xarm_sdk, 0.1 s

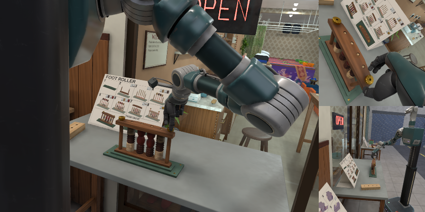R 381 -280 190, -3 -1 -100, 99 12 -3, 42, tips 15 18 125, 23 75 126, 7 76 125, -10 41 66, -22 39 59. Base. Camera -457 -191 504, 96 -5 -28, -3 -100 9
arm.set_servo_cartesian([381.5, -279.9, 189.7, -178.1, 0.6, 96.8])
arm.set_gripper_position(373)
arm.move_thumb(14.6, 18.4, 124.7)
arm.move_index(23.2, 75.2, 125.8)
arm.move_middle(6.6, 75.9, 124.9)
arm.move_ring(-9.9, 40.6, 65.9)
arm.move_little(-21.6, 39.5, 59.1)
base.move(0.0, 0.0, 0.0)

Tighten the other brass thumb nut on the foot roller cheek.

arm.set_servo_cartesian([382.5, -280.3, 191.3, -178.6, 0.0, 122.3])
arm.set_gripper_position(375)
arm.move_thumb(14.8, 19.0, 124.8)
arm.move_middle(6.6, 75.7, 124.9)
arm.move_ring(-10.0, 40.6, 65.2)
arm.move_little(-21.7, 39.6, 59.2)
